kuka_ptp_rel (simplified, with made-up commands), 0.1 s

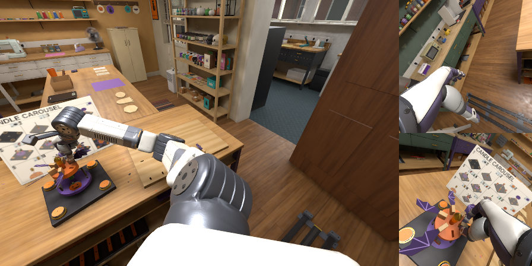R joints 42 49 -21 85 42 -77 33, 646 -432 168, 4 12 -99, 94 -35 0, 0, tips 16 36 124, 16 56 125, 7 45 63, -10 43 56, -22 41 51. L joints 58 55 -31 112 58 -96 35, 554 313 302, 0 0 -100, -100 0 0, 96, tips 15 12 123, 21 -106 124, 4 -106 125, -13 -107 122, -28 -104 102. Torso joints 765. Base. Head -81 37. Camera 63 -86 630, 13 -78 -61, -99 -16 0

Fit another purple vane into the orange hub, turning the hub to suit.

R: PTP_REL {A1 0.57, A2 0.06, A3 0.19, A4 -1.66, A5 3.12, A6 0.67, A7 -4.85}
R: GRIP(0.1)
L: PTP_REL {A1 0.00, A2 0.03, A3 0.03, A4 0.10, A5 0.03, A6 -0.04, A7 0.05}
